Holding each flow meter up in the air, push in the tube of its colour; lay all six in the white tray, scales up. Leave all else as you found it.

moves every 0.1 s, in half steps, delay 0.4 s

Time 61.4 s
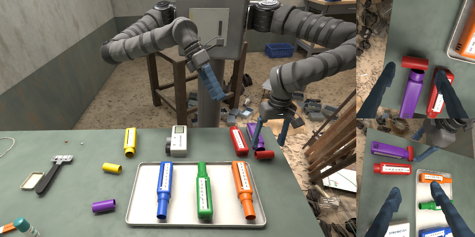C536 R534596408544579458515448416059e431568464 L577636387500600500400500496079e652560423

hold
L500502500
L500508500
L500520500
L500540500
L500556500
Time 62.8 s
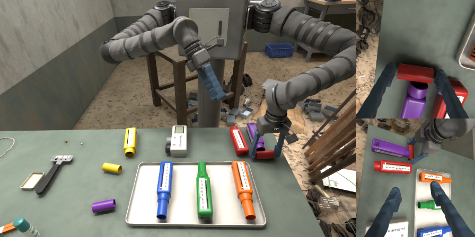C536 R534596408543580458516447416059e431568464 L577650387500600501400500496079e650566422

L500500500
hold
hold
hold
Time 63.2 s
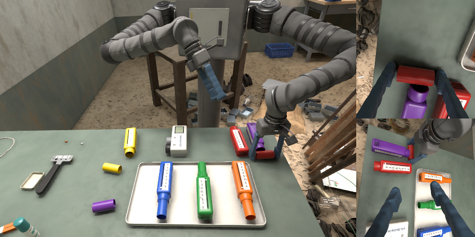C536 R534596408543580458516447416059e431568464 L577651387500600500400500496079e650566422

hold
hold
hold
R505508497498500502487 L500486500
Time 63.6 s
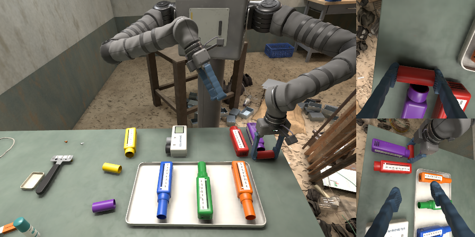C536 R534596408543580458516447416059e431568464 L577651387500600500400500496063e650566423

R510518492498498502500 L500470500
R519534484e525530492 L500440498
R525546476498498502500 L498412500502500500500
R525548476 L494390501504498499500
R524542478 L483382508510496498500
R515528484 L459392517520488498500
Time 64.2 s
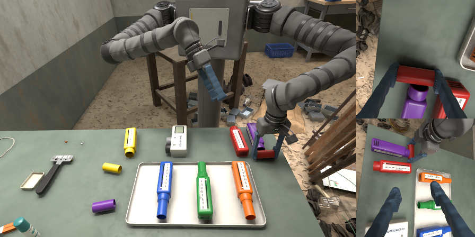C536 R535597408543580458516447417059e431568463 L577650387500600500400500496063e651566423

R508516490498500500500 L429408530534480497500
R503508497 L393432542550470493500
L370448551561464491500
L366462552561464491500
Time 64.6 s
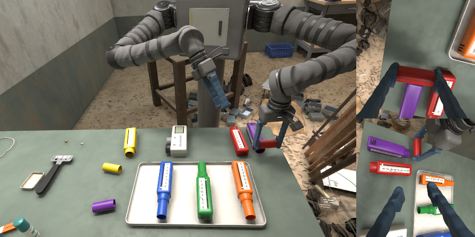C536 R539605404542580458518447417046e437575462 L576633387500600501400500495063e651558421

L379468547555468490500
L411478534539476493500
L443486521526484496500
hold
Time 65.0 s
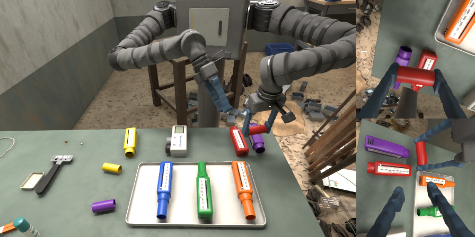C536 R539606403542580457518447417046e437575462 L563622392501597522402505482063e638557413

hold
hold
hold
hold
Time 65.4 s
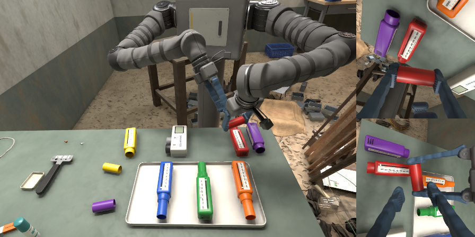C536 R539606403542580457518446417046e437575462 L547618399501589546406516471063e621558407

R503506495
R507514492
R515530482502498500500
R522544477
R527552472
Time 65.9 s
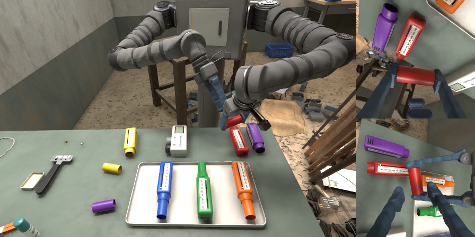C536 R539606403542580457518446417046e437575462 L546618399499588548406516469063e620559407

R529554473
R523544476
R517532484
R510518490
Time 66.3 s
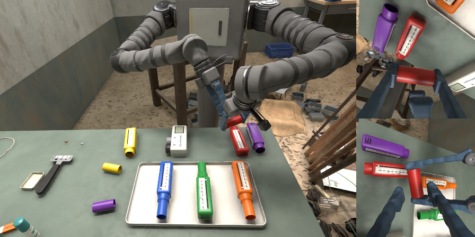C536 R542612400543580458518447417046e440579461 L546618399500588548406516469063e620559407

hold
hold
hold
hold
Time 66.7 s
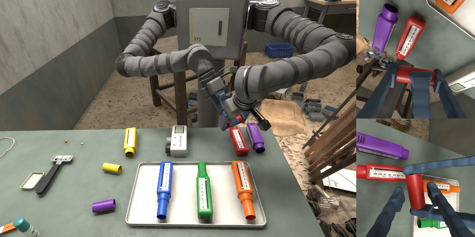C536 R545617397543580459519447417046e444582461 L546618399500588548406516469063e620559407

R500500502500500498469
hold
hold
hold
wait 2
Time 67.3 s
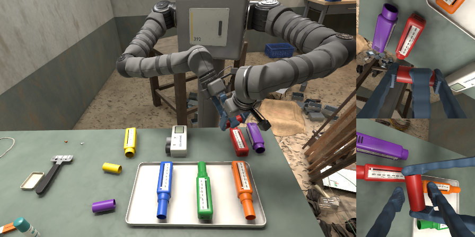C536 R546618397543580458518447417046e444583461 L546618399500588548406516469063e620559407

hold
hold
hold
hold
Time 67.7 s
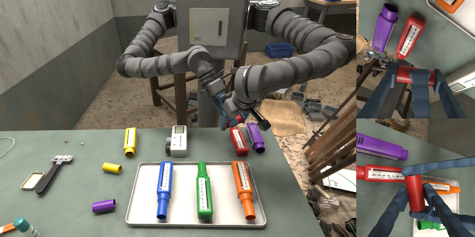C536 R546618397544580458518447417028e444583461 L546618399500588548406516470063e620559407

L500500500500500498520
hold
hold
L500500500500500500500
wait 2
L499494496
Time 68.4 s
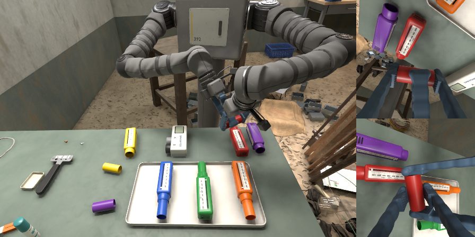C536 R546618397544579458518447417028e444583461 L546618399500588548406517470063e620559407

L500484490
L500466482
L500446471
R493498504 L501438465
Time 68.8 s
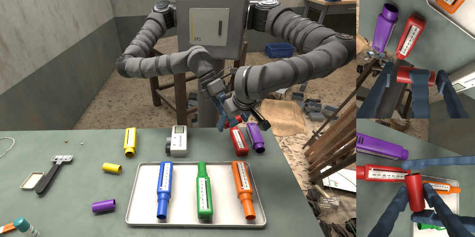C536 R545618397544580458518447417028e444583461 L546618399500588548406517470083e620559407

R480496513 L501442469
R455492528 L501458477
R424486547 L499476488
R397480562e403492560 L501492496498502500482
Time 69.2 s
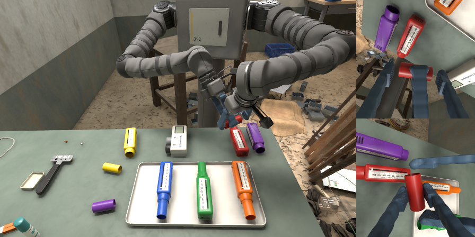C536 R545618397544580458518447417028e444583461 L546611395500588548406517469083e618554406

R378476568e388486578 L503504505494504501500
R382476551e399482573 L512522518484510503500
R406476519e430478552 L522546534471516506500
R453480473e478480511 L534570550457526507500
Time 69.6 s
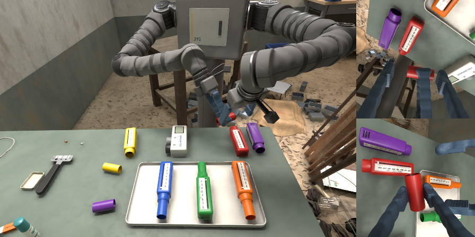C536 R536616403544579457517446418028e434582466 L546606393500588548406516469083e617550405

R506486427e531486464 L545592564442536509500
R547494397e573490433 L546600568441540509500
R571500386e595494422 L543606564444538508500
R572502400e593496430 L532598550457530507500
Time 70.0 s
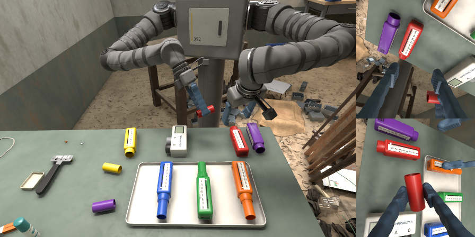C536 R520612408544579458518446417028e422580476 L549612397501593537404511475065e624553407

R559502424498502500500e575498449 L520584535472518504500
R539502453 L510560518484510503500
R521500473 L504536507494504501500
hold
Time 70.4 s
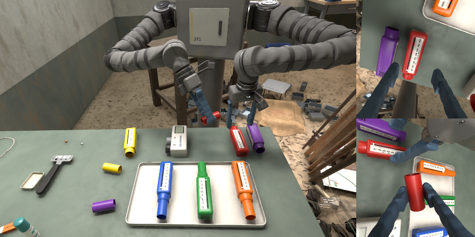C536 R527612394544580459518448417028e430579468 L555626405502600509400503491065e635558412

L500508502
hold
hold
L500500500
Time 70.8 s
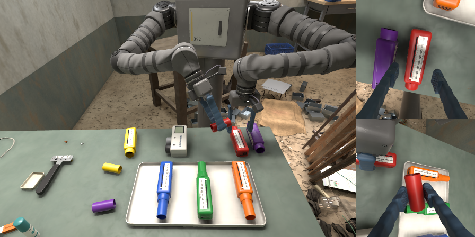C536 R533612386543580458518447417028e440578461 L557636408500600500400500497065e640564415

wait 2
L500508500
L500520500
L500540500
L500556500
L500564500
